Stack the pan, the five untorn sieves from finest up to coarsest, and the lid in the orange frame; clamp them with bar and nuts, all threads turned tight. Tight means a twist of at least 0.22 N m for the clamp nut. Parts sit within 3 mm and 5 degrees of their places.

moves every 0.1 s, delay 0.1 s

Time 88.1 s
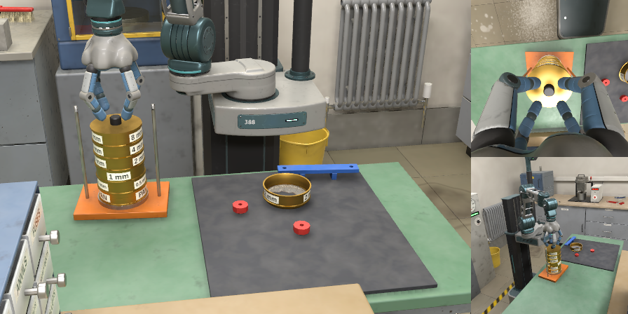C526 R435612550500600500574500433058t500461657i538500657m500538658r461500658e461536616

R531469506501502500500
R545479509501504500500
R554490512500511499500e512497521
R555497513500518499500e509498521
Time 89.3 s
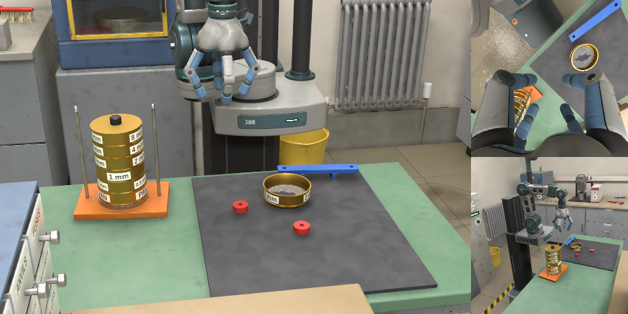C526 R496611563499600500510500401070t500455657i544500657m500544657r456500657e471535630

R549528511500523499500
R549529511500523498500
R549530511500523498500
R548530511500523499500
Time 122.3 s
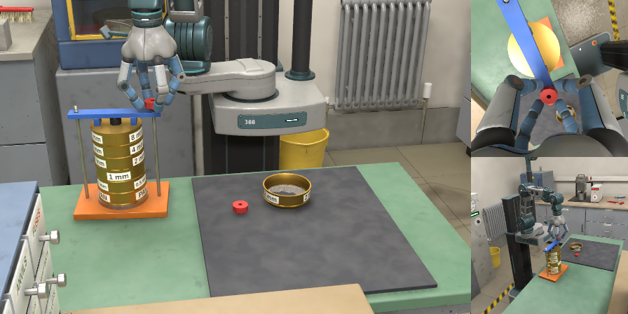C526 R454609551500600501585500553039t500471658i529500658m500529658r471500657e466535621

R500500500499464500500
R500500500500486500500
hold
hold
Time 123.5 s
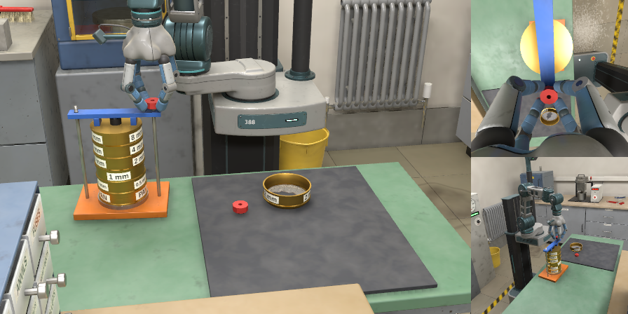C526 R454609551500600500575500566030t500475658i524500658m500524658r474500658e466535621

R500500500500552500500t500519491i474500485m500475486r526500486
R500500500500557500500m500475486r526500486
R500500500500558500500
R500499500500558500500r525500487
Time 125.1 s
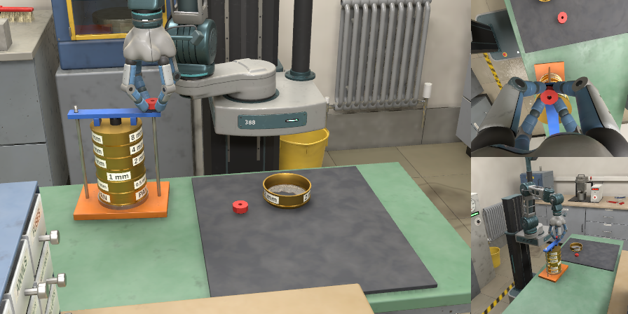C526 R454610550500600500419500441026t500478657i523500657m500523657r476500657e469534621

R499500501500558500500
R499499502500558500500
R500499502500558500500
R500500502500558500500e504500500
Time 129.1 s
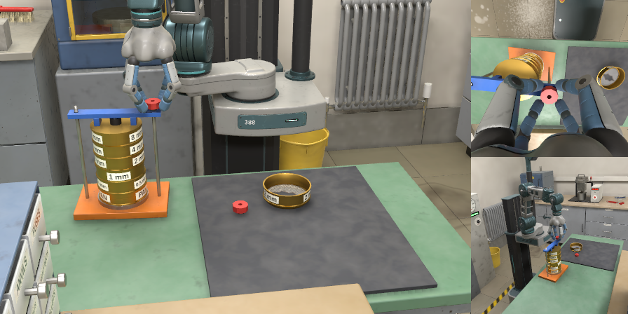C526 R454610551500600500587500451039t500471658i529500658m500529658r470500657e466535621

R500500500500440501500
R500500500499440501500
R500500500499441500500
R500500500500440500500
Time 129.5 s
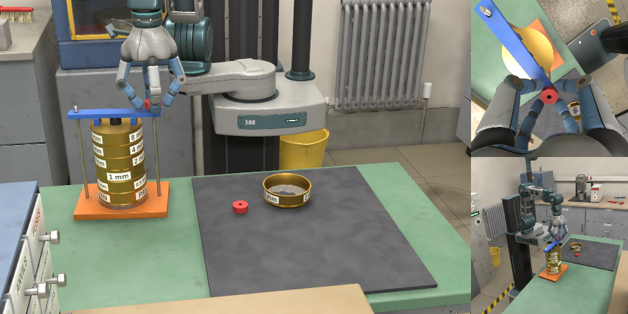C526 R454610551500600500590500544039t500471658i529500658m500529658r470500657e466535621

R500500500500444500500
R500500500500464500500
R500500500500486500500
R500500500
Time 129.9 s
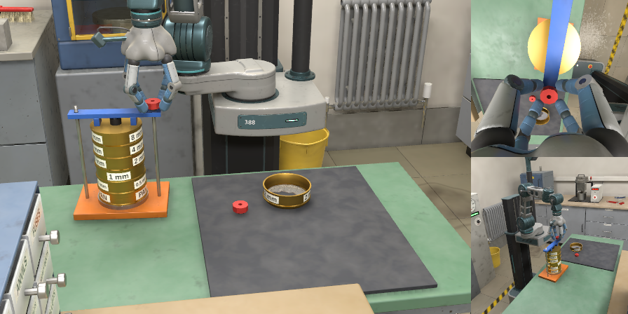C526 R454610551500600500555500584039t500471658i529500658m500529658r470500657e465535621

hold
hold
R500500500500502500500t500505500i495500500m500495500r505500500
R500500500500505500500
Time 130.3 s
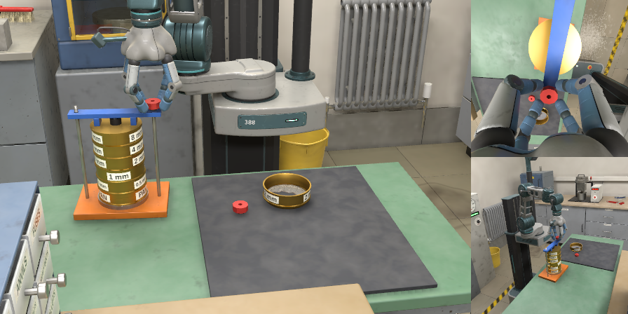C526 R454610551500600500555500584039t500471658i529500658m500529658r471500657e465535621

R501500500500509500500t500505500i495500500m500495500r505500500
R501500500500514500500t500501500i495500500m500495500r505500500e497501501
R500500500500522500500i499500500m500495500r500500499
R500500501500531500500t500505498i493500497m500495498r505500498
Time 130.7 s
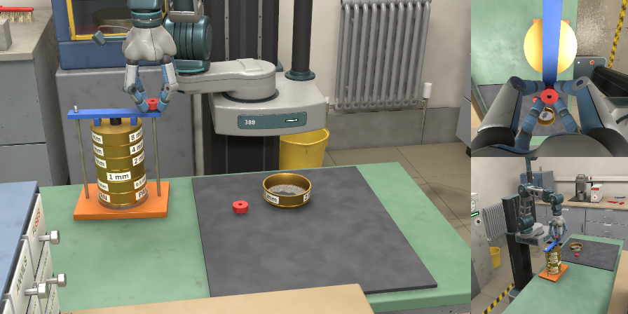C526 R454610551500600500567500574030t500475658i525500658m500524658r475500658e465536621

R500500500500542500500t500512495i484500493m500486493r516500493
R500500500500552500500t500518491i476500487m500478487r525500487
R500500500500557500500t500518491i474500486m500476486r526500486
R500499500500558500500
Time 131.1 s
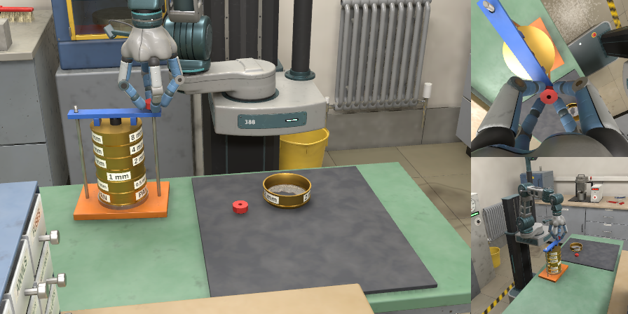C526 R454610551500600500598500519026t500477657i523500657m500522657r476500657e465535622

R499499500500558500500
R499499500500558500500
R499499500500558500500
R499499501500558500500e499501500
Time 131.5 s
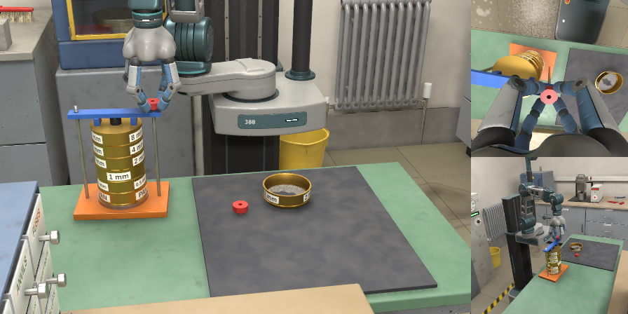C526 R454610550500600500574500432026t500477657i523500657m500522657r476500657e467535621

R499499501500558499500
R499499501500558499500
R499499501500558500500
R499499501500558500500
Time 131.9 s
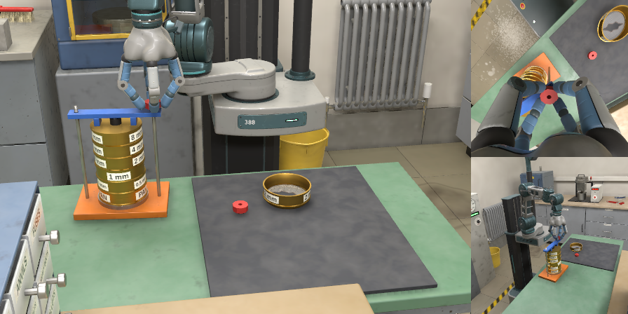C526 R454610550500600500510500400026t500477657i523500657m500522657r476500657e467535621

R499499501500558500500
R500499502500558500500
R500499502500558500500
R500499502500558499500
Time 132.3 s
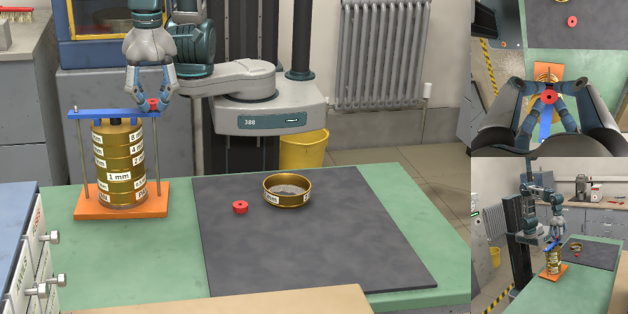C526 R454610550500600500433499426026t500477657i523500657m500522657r476500657e468534621

R500499502500558499500e501500500
R500499502500558500500
R501499501500557500500
R501499501500558500500
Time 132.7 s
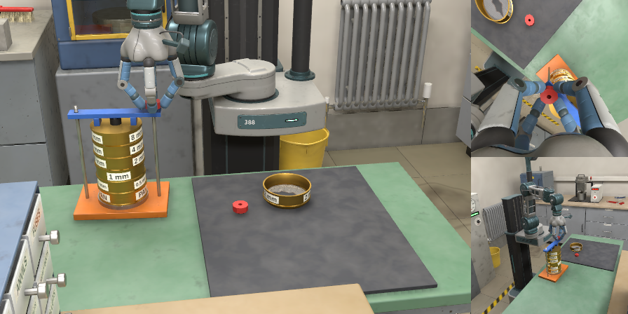C526 R454610550500600500401500510026t500477657i523500657m500522657r476500657e470534620

R501499501500558500500
R501499501500558500500
R501499501500557500500e504500499
R501499501500557500500
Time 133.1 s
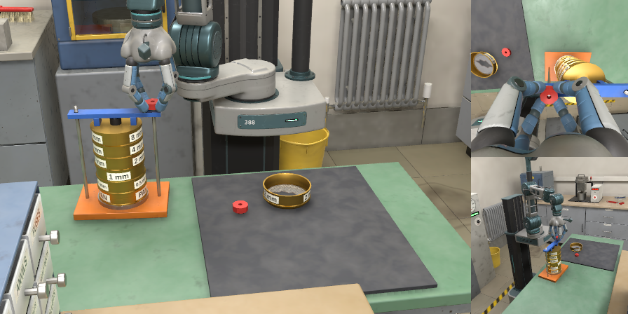C526 R454610551500600500433500574026t500477657i523500657m500522657r476500657e473534620

R501499501500558500500
R501499500500554500500
R501499500500535500500t500517492i475499486m499477487r525499487
Ri475499486m499477487r525499487
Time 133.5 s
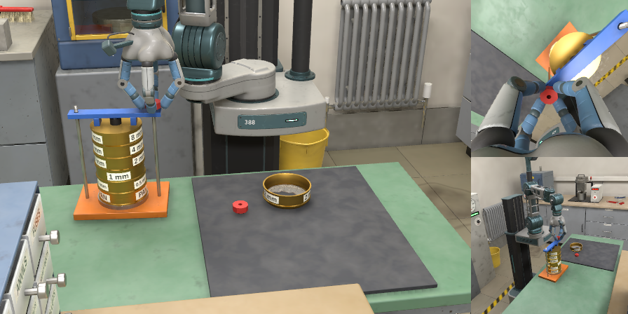C526 R454610551500600500504500600026t500477657i523500657m500522657r476500657e475534619

R501499500500502500500i475499486m499477487r525499487
Rt500514494i478499489m499480490r522499489
Rt500513494i481498490m499483491r519498490
Rt500507498i490499496m499491496r510499496
R501498500t500501500i499500500m500499500r501500500
Rt500498500i502500500m500502500r498500500
R501498500t500496499i504500499m500504499r496500499
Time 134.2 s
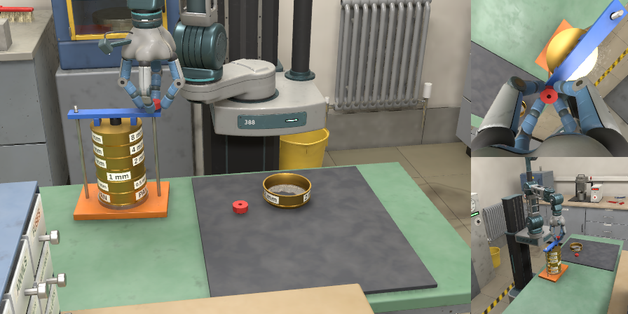C526 R454610551500600500509500600030t500475658i525500658m500524658r474500658e476534619

R501492500500494500500t500490499i511500499m500511499r490500499
R500483500500483500500t500486500i516500499m500515500r487500500
R508479497500468500500t500490500i511500500m500512501e496500502
R524481492500454500500i505500500e497500499
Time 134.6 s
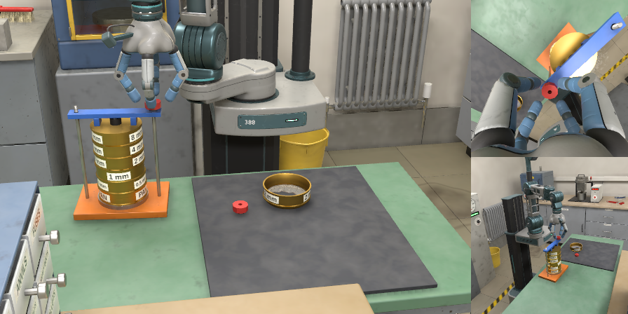C526 R456604550500600499485500599056t500462657i539500657m500537657r463500657e475534620

R540488488501445500500m500502500r498500500e500500495
R549496485501442500500
R551508484500442500500
R547519485500442499500
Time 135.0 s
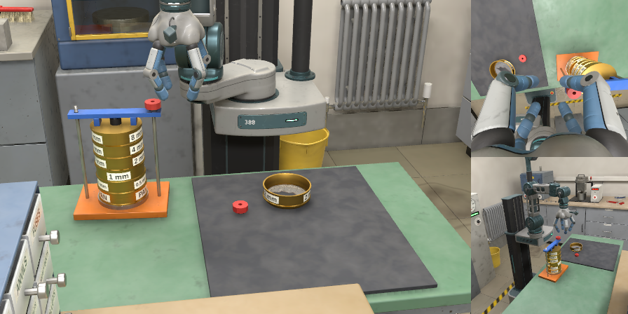C526 R474602544499600500418500557059t500461657i539500657m500539657r461500657e477534617

R542530487500444499500
R536539489500448499500
R529545491500448500500
R524549492499446500500
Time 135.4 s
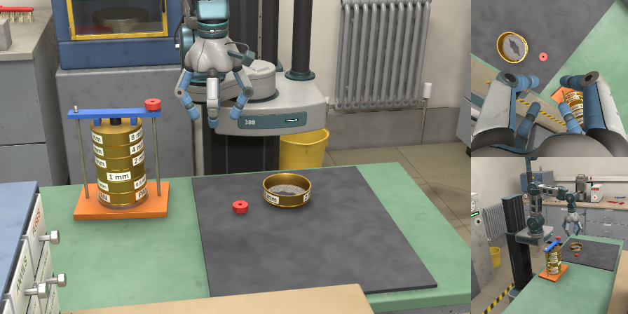C526 R488615540500600501400500492059t500461657i539500657m500539657r461500657e478534611

R521551493499444499500
R519551494500443499500
R516549495500448499500
R512545496499458499500
